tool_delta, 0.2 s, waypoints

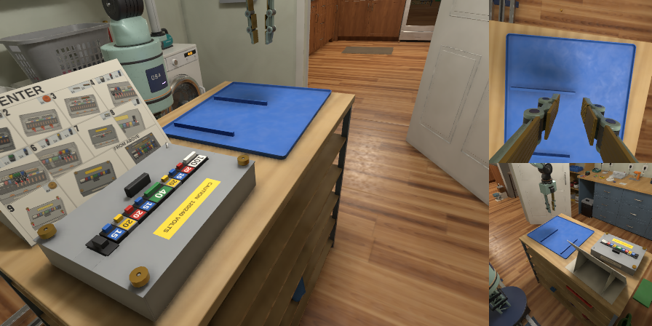R 43 184 1069, 0 100 0, 86 0 -51, 42. Base. Camera 1312, -5 55 83, 100 9 0

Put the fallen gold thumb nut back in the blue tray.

R500500499500500500500 B499562499
